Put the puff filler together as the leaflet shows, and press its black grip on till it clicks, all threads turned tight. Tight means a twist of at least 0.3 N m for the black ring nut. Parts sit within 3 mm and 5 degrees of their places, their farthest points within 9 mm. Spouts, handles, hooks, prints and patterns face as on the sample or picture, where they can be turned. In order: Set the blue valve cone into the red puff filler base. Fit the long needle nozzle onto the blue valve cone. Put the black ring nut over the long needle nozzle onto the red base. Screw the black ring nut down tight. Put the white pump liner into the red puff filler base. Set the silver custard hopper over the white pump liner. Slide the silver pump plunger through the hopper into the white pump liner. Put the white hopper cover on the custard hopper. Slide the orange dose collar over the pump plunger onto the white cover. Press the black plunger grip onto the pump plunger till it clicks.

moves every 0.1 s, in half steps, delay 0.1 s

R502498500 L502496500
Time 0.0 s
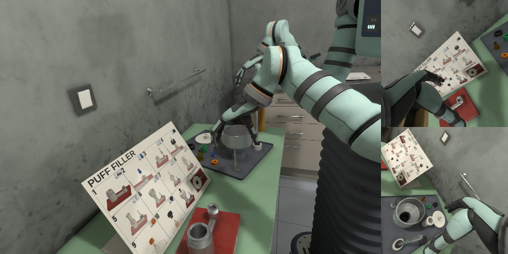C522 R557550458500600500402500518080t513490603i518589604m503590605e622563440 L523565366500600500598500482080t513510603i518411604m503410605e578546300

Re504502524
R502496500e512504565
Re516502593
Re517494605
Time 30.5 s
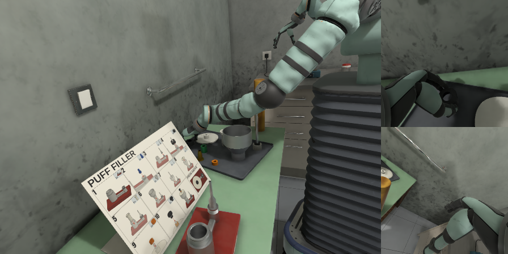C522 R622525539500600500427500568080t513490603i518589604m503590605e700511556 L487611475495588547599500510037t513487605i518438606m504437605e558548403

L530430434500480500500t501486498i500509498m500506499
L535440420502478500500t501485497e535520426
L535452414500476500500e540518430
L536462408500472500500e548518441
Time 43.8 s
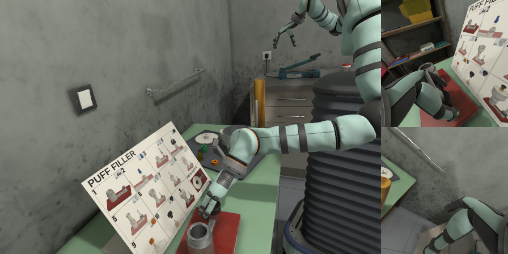C522 R622525538500600500427500568080t513490603i518589604m503590605e699511556 L500607360458588520543500590052t512493604i518429606m504428605e599553352

hold
L514496475
L527498454
L541498458
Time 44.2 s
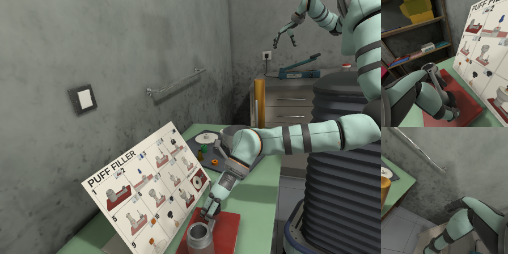C522 R622525539500600500427500568080t513490603i518589604m503590605e699511556 L502606357457588520543500590055t513496604i518429605m504428605e600552350

L550498475t498494501e542486477
L538498508t499492501
L517498543t500497500
L485498549
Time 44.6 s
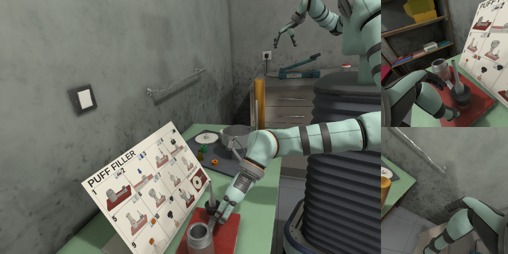C522 R623525538500600500427500568080t513490603i518589604m503590605e699511556 L510606356457588520543500590052t513493605i518429605m504428605e608550347

L456498537
L451498513t500501500
L461498489
L490496463e489484477
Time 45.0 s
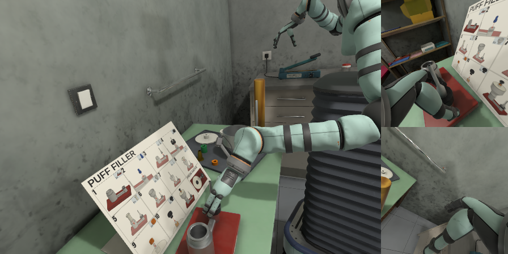C522 R622525538500600500427500568080t513490603i518589604m503590605e699511556 L502607361457588520543500590053t513493604i517428605m504427605e602554352

L521496451e516478465
L541496458
L550496475500500500500t498494500
L539498511t499491500
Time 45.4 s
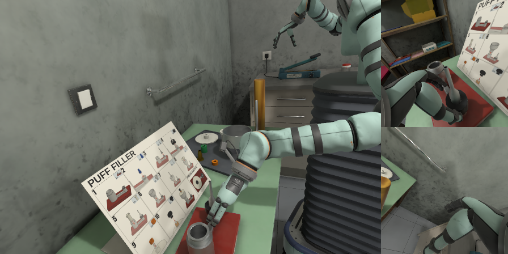C522 R622525539500600500427500568080t513490603i518589604m503590605e700511556 L506606353457588520543500590057t513498604i518428605m504428605e604550347

L519498543t499496500
L485498549t500499500
L456498537e454514523
L449498513e449502509
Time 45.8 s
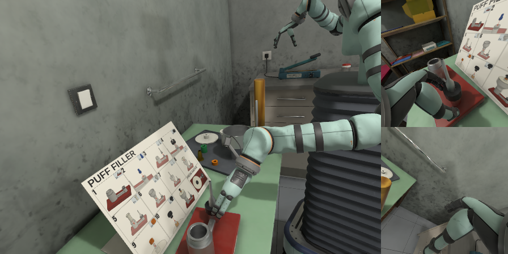C522 R623525538500600500427500568080t513490603i518589604m503590605e699511556 L507606360457588520543500590053t512492604i517425605m504428605e607553351

L462498492t500497500i501502500m500500499
L493494484500506500500t500494500i500503500m500502500
L517494485500512500500t501482498i500510500m500505499
L519494489500516500500t500499500i500503500m500502500
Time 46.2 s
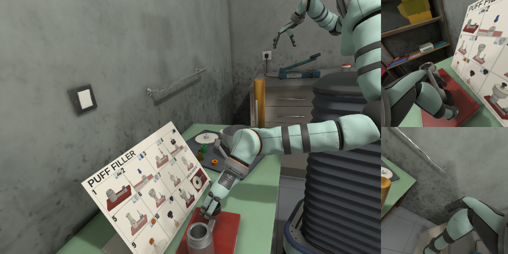C522 R622525539500600500427500568080t513490603i518589604m503590605e699511556 L502607360458588521546500589048t513489604i518428605m503428605e600552351

L508496495500516500500i500506500m500507500
L502496496500510500500t499503500i500508500m500510500
Li500511500m500512500
Lt500493500i500503500m500501500
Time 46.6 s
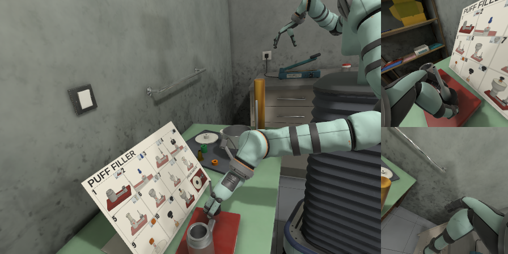C522 R622525538500600500427500568080t513490603i518589604m503590605e699511556 L503606359461588525553500585040t513489604i518437605m504436605e602549346

Lt501477495i500511497m500503498
Lt503463488i499519493m500507496
Lt504460484i499524491m500511496
Lt504460484i499527490m500515496
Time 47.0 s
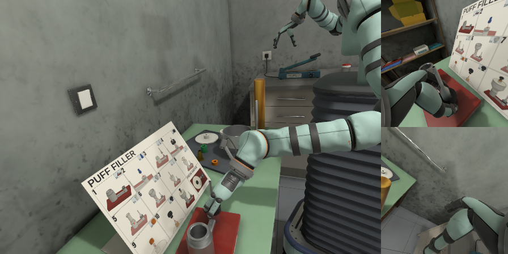C522 R622525539500600500427500568080t513490603i518589604m503590605e699511556 L503606359461588525553500585035t513485604i518438605m503437604e602549346

Lm501515496
L502496496500502500500
L502496496500512502500i496525491
L502496496500522502500
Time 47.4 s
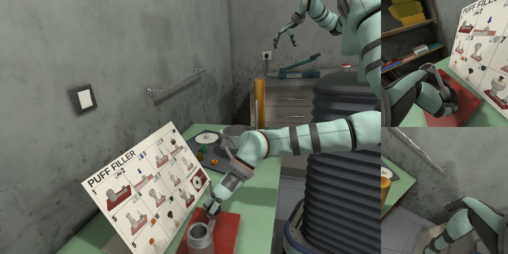C522 R622525538500600500427500568080t513490603i518589604m503590605e699511556 L503606359461588526555500584033t513485604i522441605m504437605e602549346

L500496494500528500500
L500496494500528500500
L502496494500528500500
L500496496500528500500t504459483e482456465
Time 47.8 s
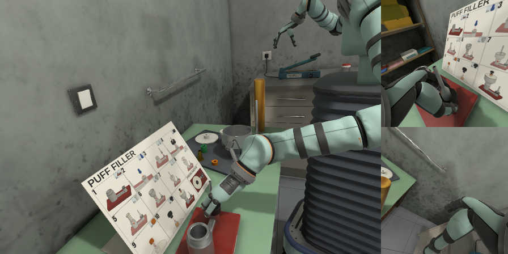C522 R622525539500600500427500568080t513490603i518589604m503590605e699511556 L503606359467588533570500571033t514485604i521440605m504438605e601543339

L500496496500528502500
L500496496500528502500
L500496496500528500500
L500496496500528500500
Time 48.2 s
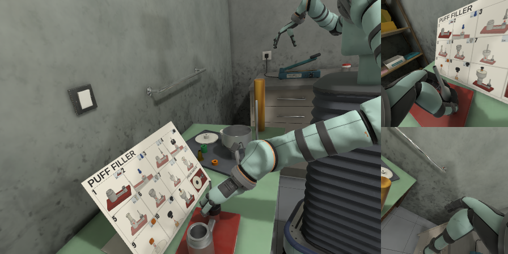C522 R622525538500600500427500568080t513490603i518589604m503590605e699511556 L503607359474588539583500555033t514485605i521440605m504438604e597535333

L500496496500528500500
L500496496500528500500
L500496496500528500500
L500494496500528500500
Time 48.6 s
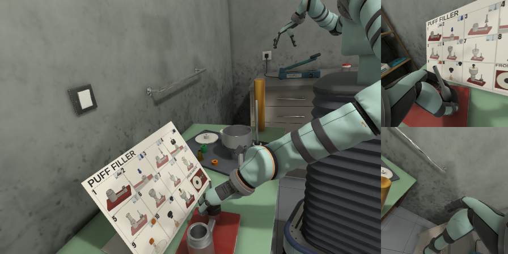C522 R622525538500600500427500568080t513490603i518589604m503590605e699511556 L503607359483588544593500537033t515485605i521440605m504438604e590526329

L500494496500522500500
L500494496500514500500
L502494496500510500500
L502494498500510500500i496525490m501512497
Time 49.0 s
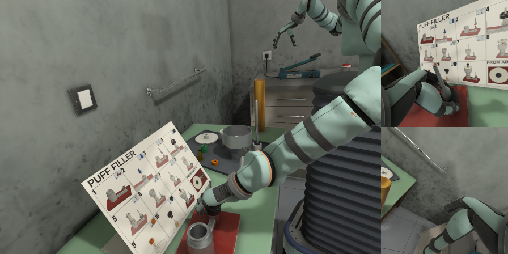C522 R622525538500600500427500568080t513490603i518589604m503590605e699511556 L503607359489588546597500524033t517486605i521441605m504439604e583520328

L502494498500510500500
L502494496500510500500
hold
L502494498
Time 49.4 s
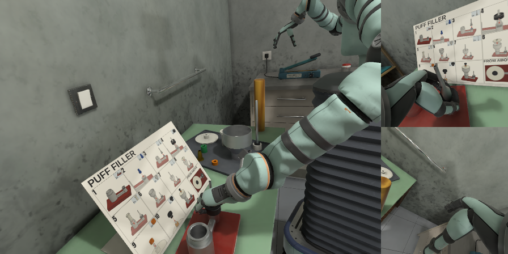C522 R622525538500600500427500568080t513490603i518589604m503590605e699511556 L503607359492588546598500517033t517486605i522441605m504439605e580517329

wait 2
Lt499477494i496514496m500506498
Lt499500500i500501500m500501500
Lt500501500i501499500m500499500
Lt500501500i502499500m500498500
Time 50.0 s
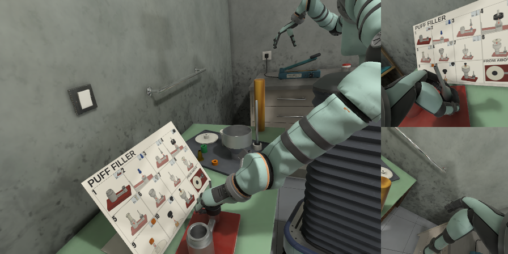C522 R622525538500600500427500568080t513490603i518589604m503590605e699511556 L503607358492588546598500517036t517488605i521439605m504438605e580517329

Lt500501500i501498500m500498500
Lt500502500i500498500m500497500
Lt498507499i499492500m500492500
Lt497507499i497490500m500490500
Lt496504500i496492500m499493501
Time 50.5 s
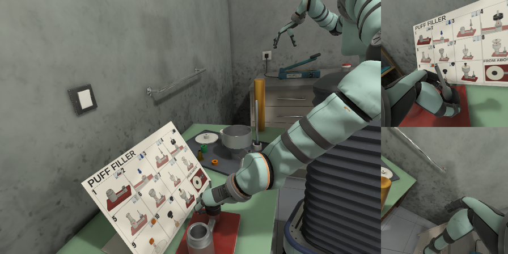C522 R622525538500600500427500568080t513490603i518589604m503590605e699511556 L503606358492588546599500517043t517491605i523436605m504434605e580517329

Lm499498500
Lt498499500
Li499500500m500501500
L502496502500494500500t499499500
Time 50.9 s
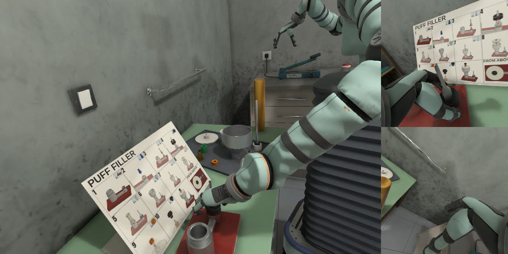C522 R622525538500600500427500568080t513490603i518589604m503590605e699511556 L503606358492588546599500517054t514494604i519428605m503428605e580517329

L504496502500480500500t499499500
L504496500500472500500
L504496500500468500500
L504496500500468500500
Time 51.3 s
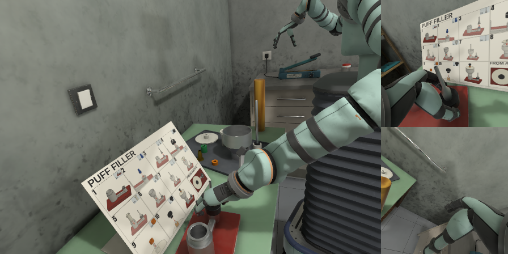C522 R622525538500600500427500568080t513490603i518589604m503590605e699511556 L503606358485588545595500532053t513494604i518428605m504428605e585521328

L504496500500468502500
L504496502500470502500
L502496502500470500500e533546524
L502498500500468500500
